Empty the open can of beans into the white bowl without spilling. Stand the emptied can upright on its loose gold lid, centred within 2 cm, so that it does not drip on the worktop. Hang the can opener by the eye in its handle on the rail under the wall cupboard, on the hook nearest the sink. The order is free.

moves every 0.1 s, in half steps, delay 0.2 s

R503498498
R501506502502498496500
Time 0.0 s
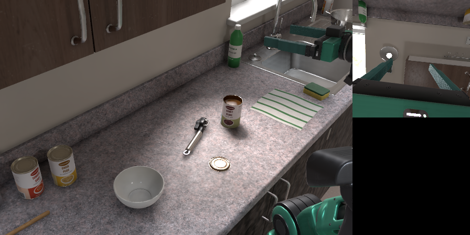C535 R573596492427512567432496427128e622606348

R495518506506494488497
R489538516509486475500
R483558524513478462495
R481574530519472452500
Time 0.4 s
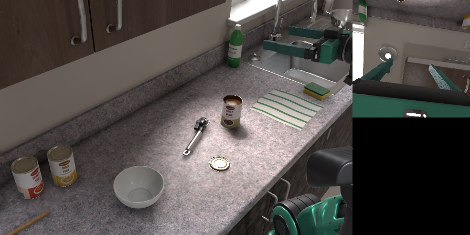C535 R571601493425517564436505424128e622604352

R477580533523470444500e471440596
R479580532523468442500e456442597
R482576529522468440496
R486574531522468440500
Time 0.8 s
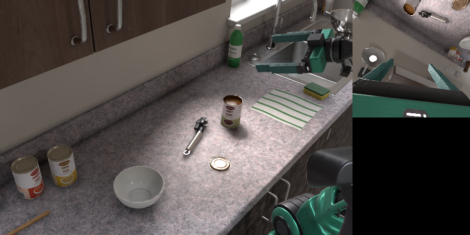C535 R567615500423534554457534416123e622597364

R488570527522468440500
R489570529523468439500
R489568529523468439496
R491566530522468440500
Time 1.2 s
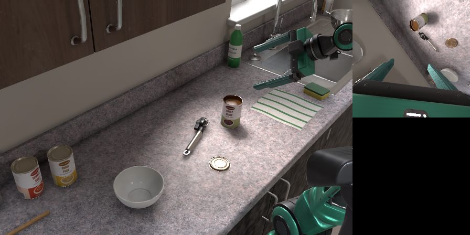C535 R563633507434562543505560420119e611588379

R493564531523468439500
R493562531525468440500
R493564531525468440496
R493566533523468439500
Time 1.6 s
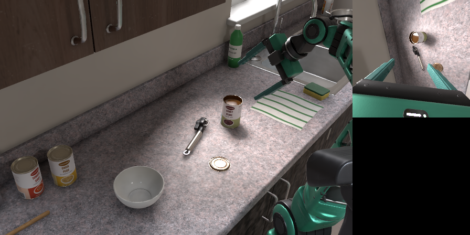C535 R561646513453578541544561434115e603586383

R494562535525468440500
R491566540526468439500
R491568540526470439496
R489570541525470440500
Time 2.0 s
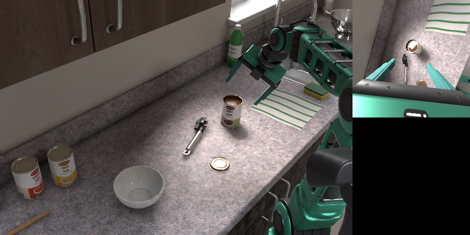C535 R559660521478586546581542459111e595585385

R491562540522472447500
R490552533518478458500
R493536523514486472500
R497518512509492483500
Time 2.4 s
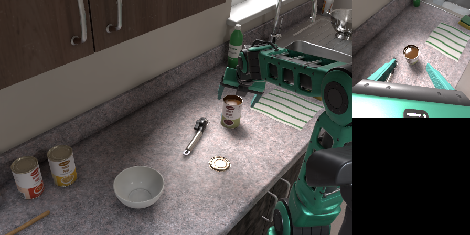C535 R556676530503581558599507485107e589583396

R501504504
hold
hold
hold
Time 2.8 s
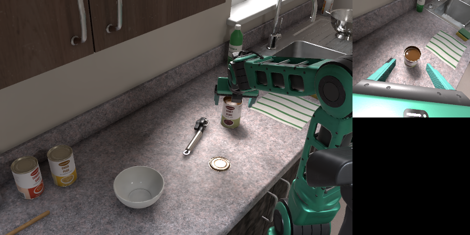C535 R555679532507578562599500489107e588582399

hold
hold
R505496496
hold
R504498499
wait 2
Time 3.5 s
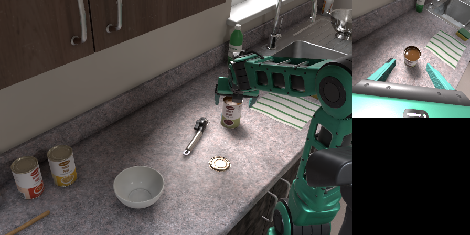C535 R556679532507578562599500489107e588582399

R505506506
R505520516500500500497
R507540532
R508554547
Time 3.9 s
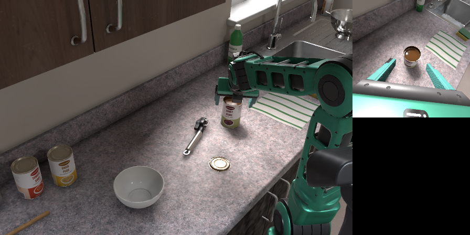C535 R556680533507579562599500489107e588582400

R510564555
R510566555500500500497
R510560548
R508546537
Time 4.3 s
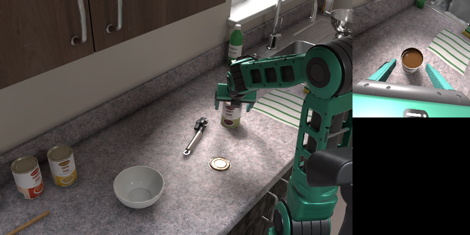C535 R557692544507579561599500489101e587581415

R504526522
R503514513
R502504503
R503500500
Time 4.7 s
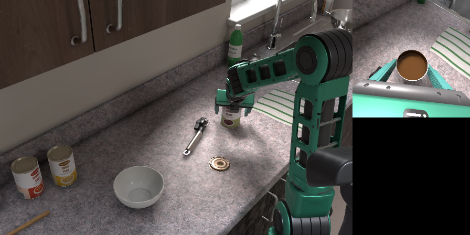C535 R558702551507579561599500489101e586583430

hold
R502496499501500502461
hold
R503498498500500500500
hold
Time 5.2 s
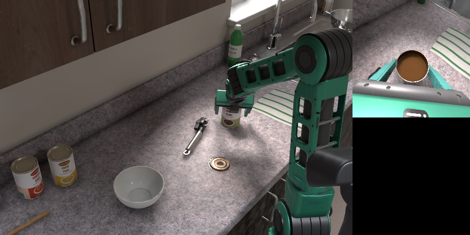C535 R558702551507579561599500489101e586583431

hold
hold
hold
hold
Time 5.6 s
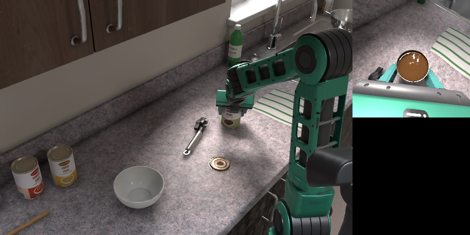C535 R558702551507579561599500489073e586583431

hold
hold
hold
hold
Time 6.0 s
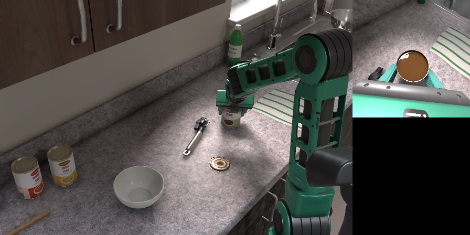C535 R558702551507579561599500489074e586583431

R503486500
R502472499
R499448496
R496428488500496500500
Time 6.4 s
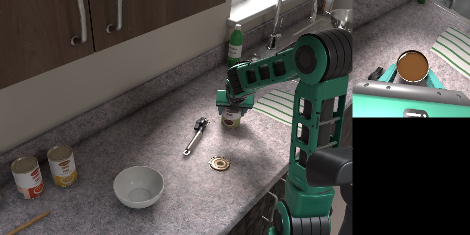C535 R558701551507579561599500489074e586583429

R488420474500492500500
R478422462500490500500
R463438443501484502500
R455456429500480500500
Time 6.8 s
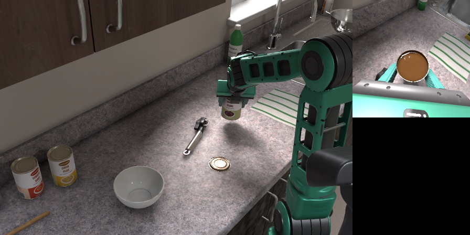C535 R557689549505579561600500491074e587582420

R448474416500476500500e499502453
R440486410500474500500e497504454
R440494407500474500500e501504459
R439498405498472501500
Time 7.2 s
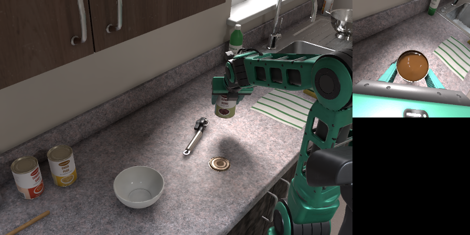C535 R547680535497579562600500505074e588582402

R440498407498472501500
R442496409498472501500
R439496405498472501500
R442498406500472500500
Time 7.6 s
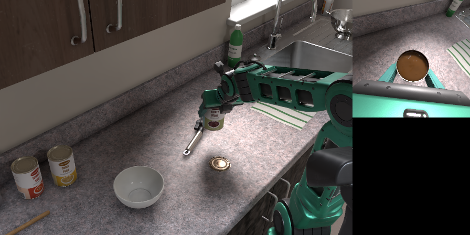C535 R531680513483578560596500527074e592585383

R440498407500472500500e509504488
R442496406498472501500e507502492
R441496404498472501500e510500500
R441496404498472501500e511498507
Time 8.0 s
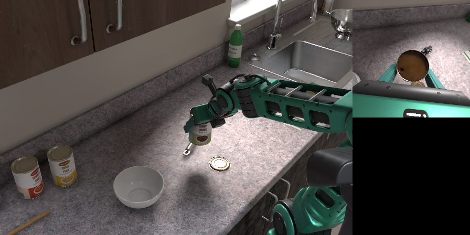C535 R520680496473578556590499544074e596588374

R442498406500472500500e505494514
R441496404500470500500e505492519
R441496404498472501500e501490524
R442496406498474501500e495488529
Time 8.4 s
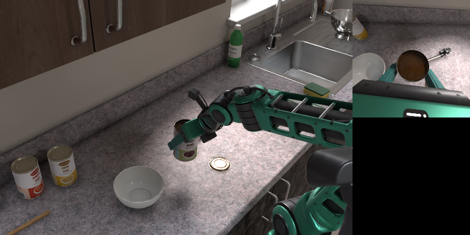C535 R506681476462578549579500562074e602592367

R441496404500472500500e490484533
R441496404500472500500e488482537
R448496411498476501500e482480539
R454496422498478501500e476480541
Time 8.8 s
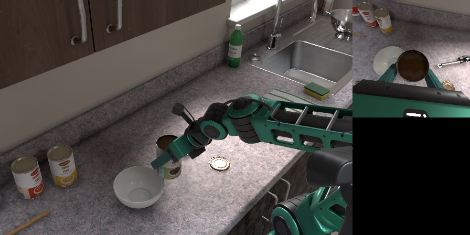C535 R493681455453579540564500576074e607593366

R467496445500484500500
R479498463500490500500
R494496482498494501500
hold
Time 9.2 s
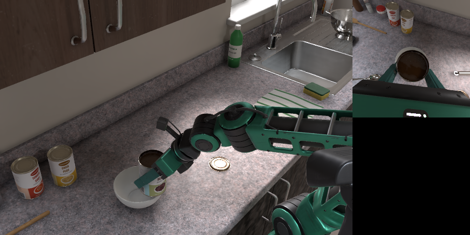C535 R482681439447579532552500586074e608592368

hold
hold
hold
hold
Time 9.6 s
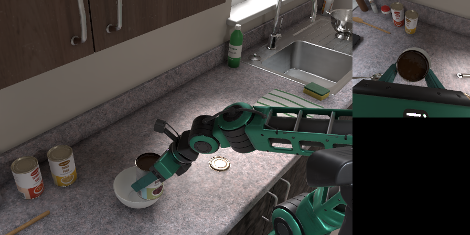C535 R481681437446579530549501587074e608592368

hold
hold
hold
hold
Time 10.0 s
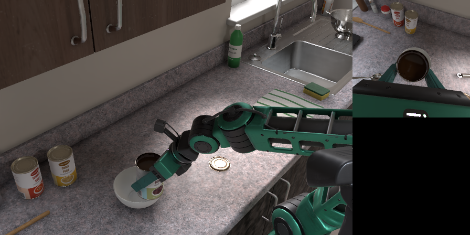C535 R481681437446579530550501587074e608592368

hold
hold
hold
hold
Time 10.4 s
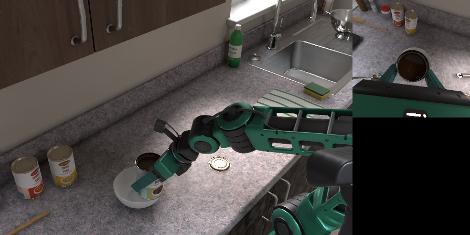C535 R481681437446579530550501587074e608592368

hold
hold
hold
hold
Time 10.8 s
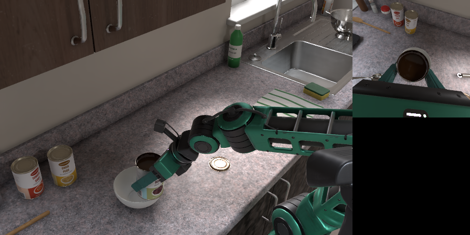C535 R481681437446579530550501587074e608592368

hold
hold
hold
hold
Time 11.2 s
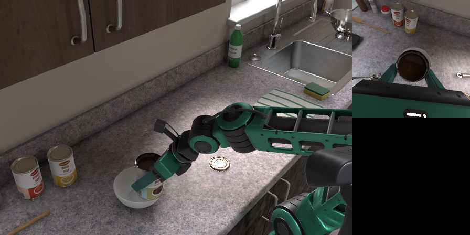C535 R481681437446579530550501587074e608592368

hold
hold
hold
hold
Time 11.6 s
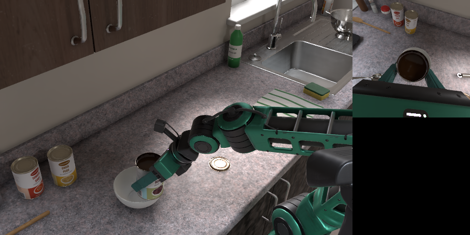C535 R481681437446579530550501587074e608592368

R502496496498504497500
R502498493491508492500
R503498490482512486500
R504498489472514481500
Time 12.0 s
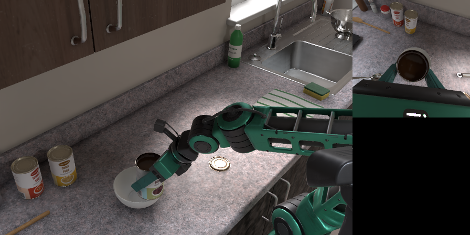C535 R481681437447579530551501586074e608592369

R502496486466518479500
R503496485462520477500
R502496480460520478500
R502496480458520479500
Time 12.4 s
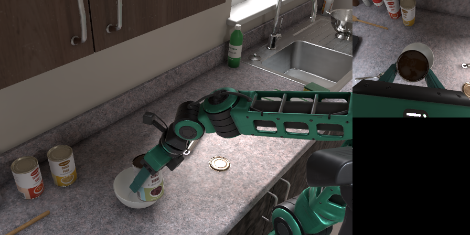C535 R481681435463591517562511578074e599585384

R502500476460520481500
R500504477458520482500
R499508476458520485500
R497512477456520486500
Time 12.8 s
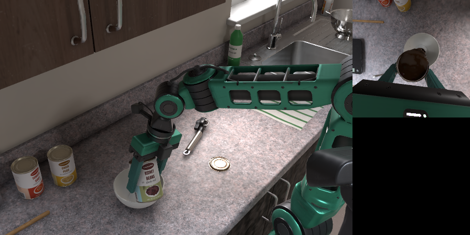C535 R481682430478597494575521563074e589582403

R496512475456520489500
R494510476457520490500
R493506478455520492500
R491502482455518494500
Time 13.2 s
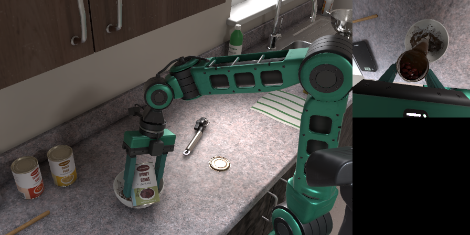C535 R480685426484594470584529545074e582582417

R489498486456518496500
R487494487456520496500e462534623
R487488490456520499500
R487482493457518500500
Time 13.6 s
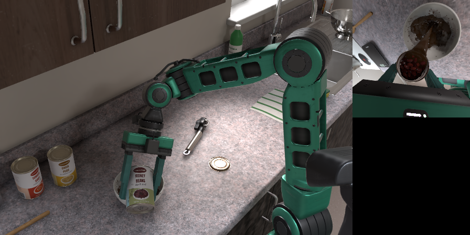C535 R477686423482581444591535522074e574585435

R488480494460516501500
R489478496466516501500
R492478499470514503500
R493480501472512504500
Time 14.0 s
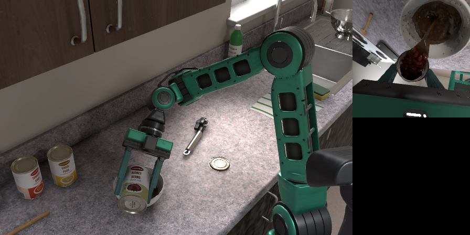C535 R474684421474560425593537498074e572590452

R494482502475512504500
R495482504478510504500
R496484505480510503500
R495486506478508504500
